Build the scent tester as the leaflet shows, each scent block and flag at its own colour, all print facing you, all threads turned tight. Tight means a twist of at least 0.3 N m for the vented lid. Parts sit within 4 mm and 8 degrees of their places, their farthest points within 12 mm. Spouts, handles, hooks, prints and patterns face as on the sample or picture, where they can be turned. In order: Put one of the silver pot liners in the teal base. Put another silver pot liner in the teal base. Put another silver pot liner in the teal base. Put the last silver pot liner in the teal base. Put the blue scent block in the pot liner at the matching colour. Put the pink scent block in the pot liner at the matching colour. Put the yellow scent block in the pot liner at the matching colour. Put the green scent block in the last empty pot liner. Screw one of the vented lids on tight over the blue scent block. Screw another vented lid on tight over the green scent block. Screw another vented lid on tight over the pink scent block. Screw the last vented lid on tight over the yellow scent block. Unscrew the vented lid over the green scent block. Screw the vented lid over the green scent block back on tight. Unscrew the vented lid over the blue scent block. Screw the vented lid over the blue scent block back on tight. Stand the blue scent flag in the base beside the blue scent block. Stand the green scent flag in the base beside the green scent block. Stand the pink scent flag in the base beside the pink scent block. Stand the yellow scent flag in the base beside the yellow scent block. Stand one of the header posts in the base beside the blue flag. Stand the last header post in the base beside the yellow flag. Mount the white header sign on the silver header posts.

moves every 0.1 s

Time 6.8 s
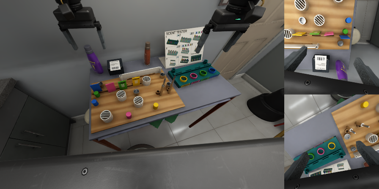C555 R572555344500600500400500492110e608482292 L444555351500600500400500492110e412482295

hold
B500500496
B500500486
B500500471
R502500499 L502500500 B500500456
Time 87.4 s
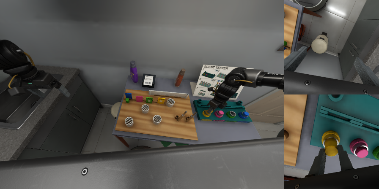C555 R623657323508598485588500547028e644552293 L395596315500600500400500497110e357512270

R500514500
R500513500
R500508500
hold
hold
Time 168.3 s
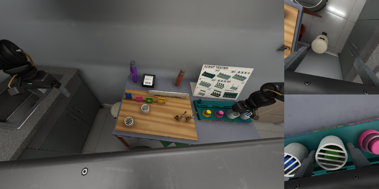C555 R667665321500600500400500503070e653562272 L395596315500600500400500497110e356512270

R499473499
R496466500500499500500
R490467501500495500503
R477471504500485500500
R463475506500476500500
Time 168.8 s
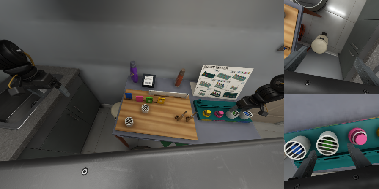C555 R662651322500600501400500495073e656556267 L395596315500600500400500497110e357512270

R450481508499468500500
R444487508499464500500
R440492508500462500500e496498517
R440495508500461501500
R440497508500460501500
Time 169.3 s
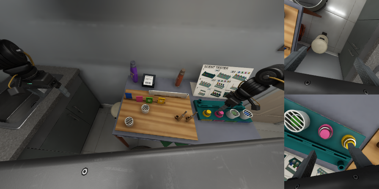C555 R635644326500600501422501438073e654555273 L395596315500600500400500497110e357512270

R441500507499460500500
R440501507499460500500e484504536
R439502508500460500500e480497541
R439502507500460501500e476491544
R440503507500460501500e472493545
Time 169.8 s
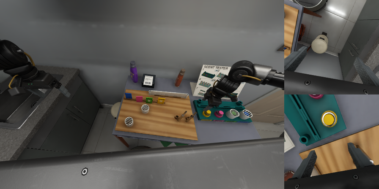C555 R604645330500600500482500402073e645555291 L395596315500600500400500497110e356512270

R440504506500461500500e468492546
R440505505500461500500e462495547
R441505505500461500500e458498545
R441505505500462500500e457501541
R441506504500463500500
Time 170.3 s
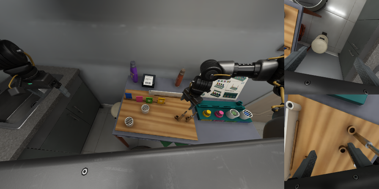C555 R574647332500600500549500413073e626553314 L395596315500600500400500497110e357512270

R440507504500464500500
R441508504500465501500
R441509503500466501500
R441510501500467500500
R441510501500468500500e441505521
